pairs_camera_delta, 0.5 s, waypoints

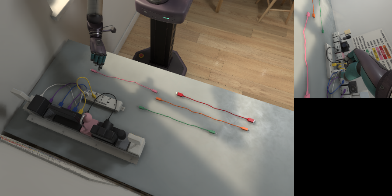R -254 -167 1055, -31 81 50, 52 58 -63, 14, tips 15 27 124, 15 67 126, 7 43 74, -10 40 66, -22 39 60. Base. Camera 1797, -1 -43 -90

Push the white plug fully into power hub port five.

position x=-45 y=+83 z=+43 rotation rx=-0.8 ry=-34.7 rz=-19.5 thumb thumb_x=+0 thumb_y=+0 thumb_z=+0 index index_x=+0 index_y=+0 index_z=+0 middle middle_x=+0 middle_y=+0 middle_z=+0 ring ring_x=+0 ring_y=+0 ring_z=-1 little little_x=+1 little_y=+0 little_z=-1 | base forward=+0 left=+0 turn_left=+0.0
